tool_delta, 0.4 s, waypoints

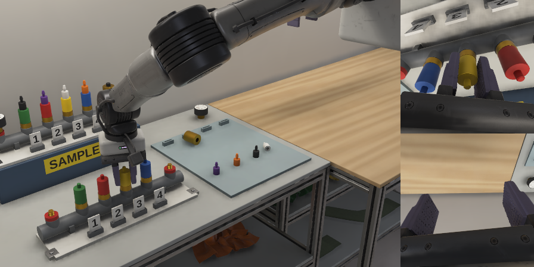R 308 371 1535, 0 100 0, -66 0 -75, 94. L -174 584 974, 0 100 0, -97 0 -24, 24. Base. Camera 1428, 0 44 90, 100 1 0

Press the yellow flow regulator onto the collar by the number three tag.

R502498500500500500500 L504491518502501500477 B500500500
